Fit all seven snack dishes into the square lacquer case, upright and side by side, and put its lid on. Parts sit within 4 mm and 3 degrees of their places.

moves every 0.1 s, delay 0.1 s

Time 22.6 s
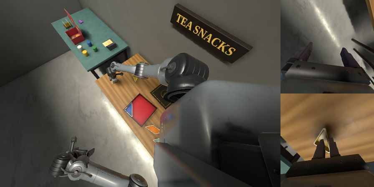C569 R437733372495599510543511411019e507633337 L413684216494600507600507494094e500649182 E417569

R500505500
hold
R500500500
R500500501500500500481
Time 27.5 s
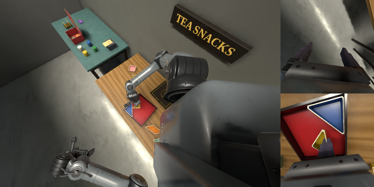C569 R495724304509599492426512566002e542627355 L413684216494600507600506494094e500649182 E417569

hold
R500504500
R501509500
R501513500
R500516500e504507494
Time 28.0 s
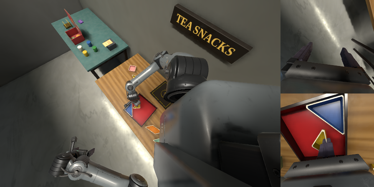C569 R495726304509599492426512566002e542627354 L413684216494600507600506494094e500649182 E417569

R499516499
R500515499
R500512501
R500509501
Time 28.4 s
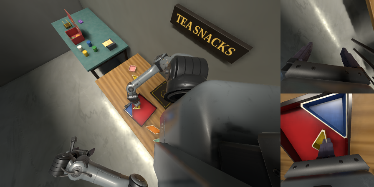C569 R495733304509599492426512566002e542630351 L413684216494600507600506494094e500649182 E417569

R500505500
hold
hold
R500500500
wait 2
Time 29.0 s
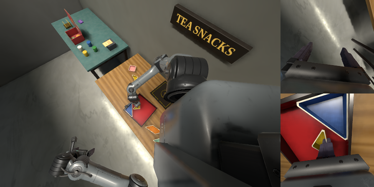C569 R495735304509599492426512566002e542631351 L413684216494600507600506494094e500649182 E417569

hold
R500500500500500500514
hold
hold
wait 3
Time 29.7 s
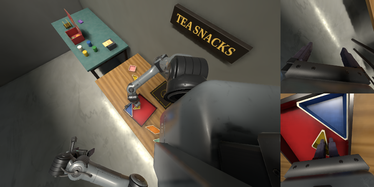C569 R495735304509599492426512566016e542631351 L413684216494600507600506494094e500649182 E417569

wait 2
R500493500
R501485499
R504477495501504500500
R509473488501509500500
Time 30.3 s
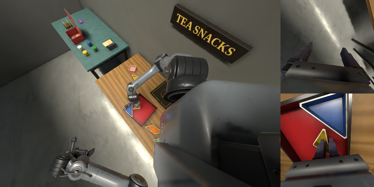C569 R495732304509599492426511566016e542629352 L413684216494600507600506494094e500649182 E417569

R516475478502516500500
R522482469503522500494
R527491461503527500500
R530497457503531500500
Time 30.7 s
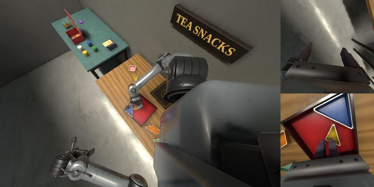C569 R498715301507600494443509582016e543623358 L409678222494600507600506494094e495642187 E417569

R531500456503532500500e528518473
R532501456503532500500
R532501456503532500500
R530500457503532501500
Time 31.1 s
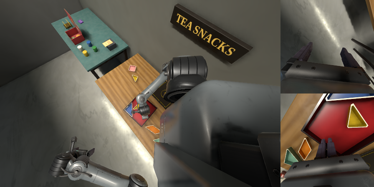C569 R516721276504600496487505599009e558636342 L413684216494600507600506494094e500649182 E417569

R529502458503531501500
R529505461502530501500
R525508466501526502500
R520509473501521502500
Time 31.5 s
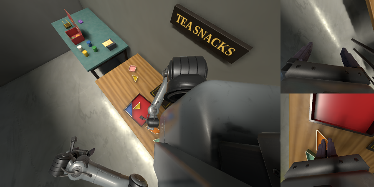C569 R529722257502600499534500594009e556639338 L413684216494600507600506494094e500649182 E417569

R514508482501514501500
R508506490500507500500
R503503497
hold
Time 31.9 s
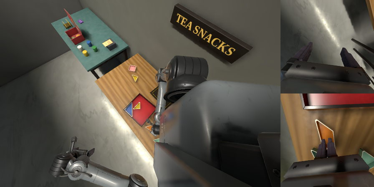C569 R535725249500600500555500584009e546643335 L413684216494600507600506494094e500649182 E417569

R501500499500500500500
hold
hold
hold
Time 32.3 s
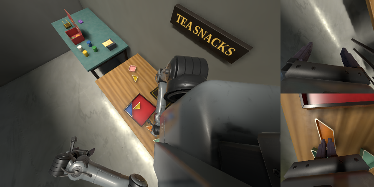C569 R536726248500600500555500583009e546643334 L413684216494600507600506494094e500649182 E417569

R500508500
R500516499
R500519499
R500519499
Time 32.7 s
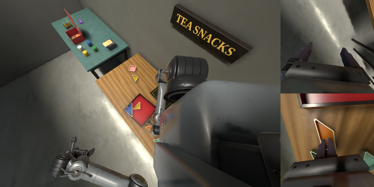C569 R536729248500600500555500583009e545644333 L413684216494600507600506494094e500649182 E417569

R500516500
R500510500500500500518
R500505500
R500501500
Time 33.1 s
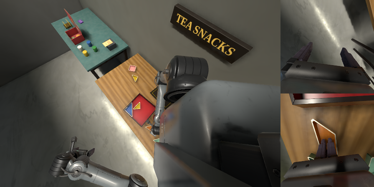C569 R536736248500600500555500583009e545645331 L413684216494600507600506494094e500649182 E417569

hold
hold
hold
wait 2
R500493500500500500509
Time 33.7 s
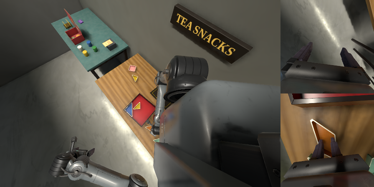C569 R536736248500600500555500583026e545645331 L413684216494600507600506494094e500649182 E417569

R500485500
R500477500
R499472502
R497473506500497500500
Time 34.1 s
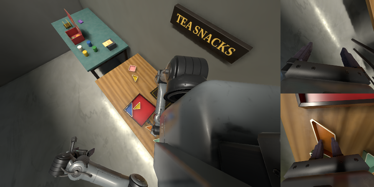C569 R536729248500600500555500583029e545644333 L413684216494600507600506494094e500649182 E417569

R493480512500492500500
R486489522500486499500
R479496532500480500500
R476500539500476500500
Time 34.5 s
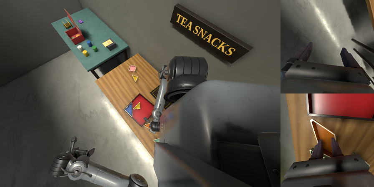C569 R531721256500600500541500591029e551640338 L413684216494600507600506494094e500649182 E417569

R472500543500474500500
R473500544500473500500
R472500546500473500500e498489514
R471500546501473500500e488488517
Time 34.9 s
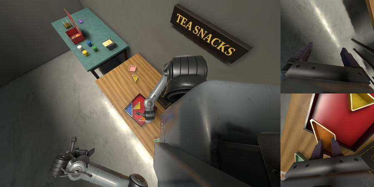C569 R519721274500600500502500600029e558634344 L413684216494600507600506494094e500649182 E417569

R472500545501472500500e481485521
R472500544500472500500e479482523
R472500544500473500500
R473501544500474500500
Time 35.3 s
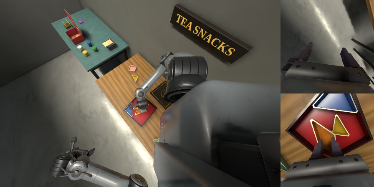C569 R507721294500600500461500592029e551628353 L413685216494600507600507494094e500649182 E417569

R474503542500475500500
R478505536500478500500
R483505527500482500500
R490505517500489500500
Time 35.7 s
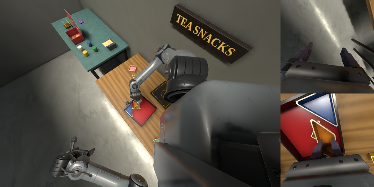C569 R492716317500600500431500572029e540613366 L409678222494600507600507494094e495642187 E417569

R495504508500495500500
R498502503
hold
hold
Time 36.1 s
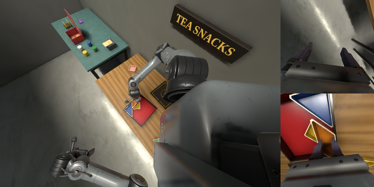C569 R494724315500600500426500567029e543619361 L413684216494600507600506494094e500649182 E417569

hold
hold
R500504500
R500509500
R500513499500499500500
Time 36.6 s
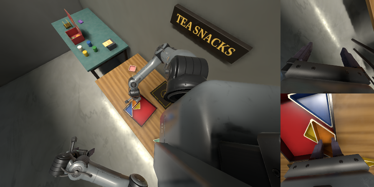C569 R494726315500600500426500567029e543619361 L413684216494600507600506494094e500649182 E417569

R500515499
R500515500
R500515501
R500512500
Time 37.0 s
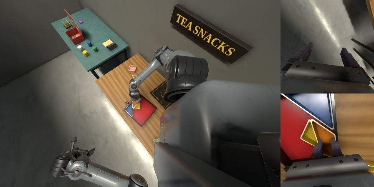C569 R494732315500600500425500566029e543622359 L413684216494600507600506494094e500649182 E417569

R500509499
R500505500
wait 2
R500502500500500501490
R500502500500500501490
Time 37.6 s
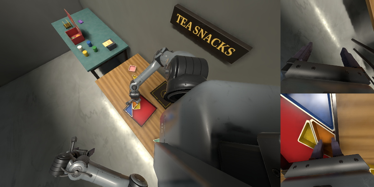C569 R494735315500600500425500566029e542624357 L413685216494600507600506494094e500649182 E417569

R500502500500500500490
hold
R500501500500500500493
hold
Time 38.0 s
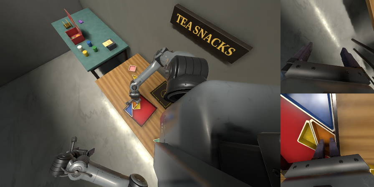C569 R494736315500600500425500566019e542624357 L413685216494600507600506494094e500649182 E417569

hold
hold
hold
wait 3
R500492500
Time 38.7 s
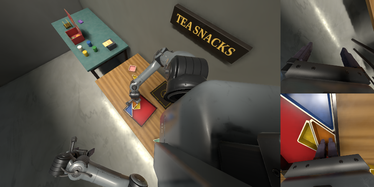C569 R494735315500600500425500566013e542624357 L413684216494600507600506494094e500649182 E417569

R500483502500501501500
R500475509501504503500
R501471517501508506500
R501476531502515511500
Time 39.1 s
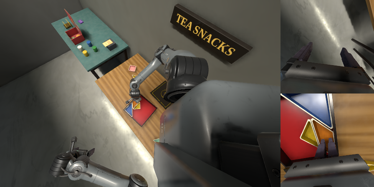C569 R494729316498600501427498568013e544619361 L413684216494600507600507494094e500649182 E417569

R501484543502521515506
R501491551501525519500
R499496556499527522500
R499498558497527523500
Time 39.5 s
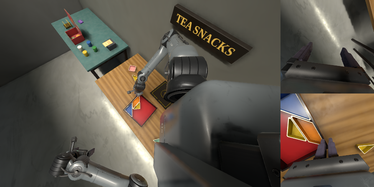C569 R494721333478597507452483586013e551601370 L413684216494600507600506494094e500649182 E417569

R500498559496526524500
R501498559494525525500
R502498559492524525500
R501498559491522526500
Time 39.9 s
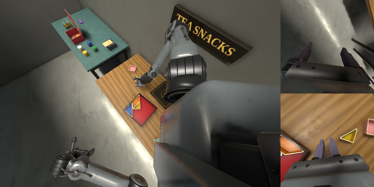C569 R494720358450585515496481598019e556593372 L413684216494600507600506494094e500649182 E417569

R501499556490520526500
R503502549489517522500
R503504539490513518500
R502505525494509512500
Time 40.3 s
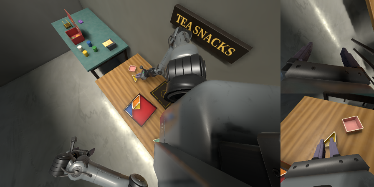C569 R494719382428566521529501596019e562601368 L413684216494600507600506494094e500649182 E417569

R502504512497505506500
R501502505
R500501502
hold
